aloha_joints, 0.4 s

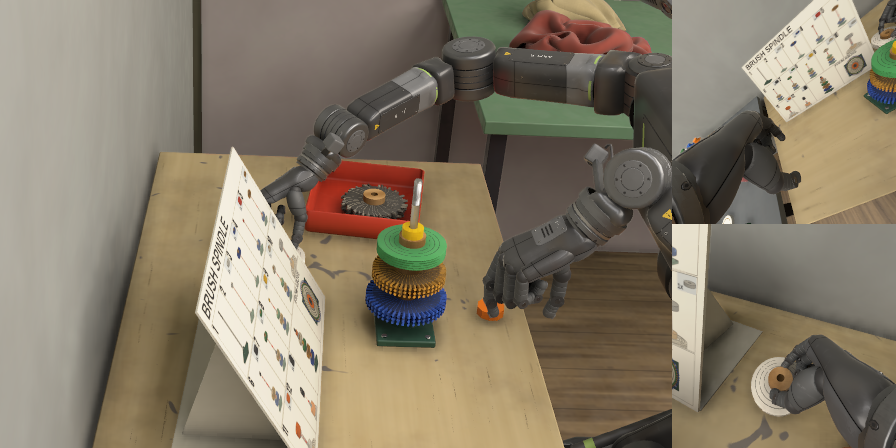R joints 91 33 -91 73 -104 36 -124, 688 -92 35, 0 50 -87, 100 0 0, 20, tips 16 22 124, 15 71 125, 6 44 69, -10 40 61, -21 40 55. L joints 68 88 -23 127 87 -90 38, 394 365 242, 0 0 -100, -100 0 0, 36, tips 15 -12 124, 15 -81 125, 6 -44 74, -10 -40 66, -22 -39 59. Torso joints 174. Base. Camera 724 1479 1027, -7 -85 -51, -100 5 6
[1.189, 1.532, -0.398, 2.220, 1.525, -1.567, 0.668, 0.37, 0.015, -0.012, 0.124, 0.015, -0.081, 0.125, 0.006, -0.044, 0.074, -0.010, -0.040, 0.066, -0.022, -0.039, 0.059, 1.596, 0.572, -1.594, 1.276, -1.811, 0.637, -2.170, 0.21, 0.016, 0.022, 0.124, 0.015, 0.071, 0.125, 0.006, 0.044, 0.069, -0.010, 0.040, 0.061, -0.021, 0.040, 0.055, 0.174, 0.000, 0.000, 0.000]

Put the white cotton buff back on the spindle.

[1.189, 1.533, -0.398, 2.220, 1.525, -1.567, 0.668, 0.37, 0.016, -0.012, 0.124, 0.015, -0.081, 0.125, 0.006, -0.044, 0.074, -0.010, -0.040, 0.066, -0.022, -0.040, 0.059, 1.611, 0.576, -1.590, 1.287, -1.807, 0.653, -2.165, 0.05, 0.016, 0.038, 0.121, 0.017, 0.055, 0.121, 0.006, 0.044, 0.064, -0.010, 0.041, 0.058, -0.021, 0.041, 0.053, 0.174, 0.000, 0.000, 0.000]
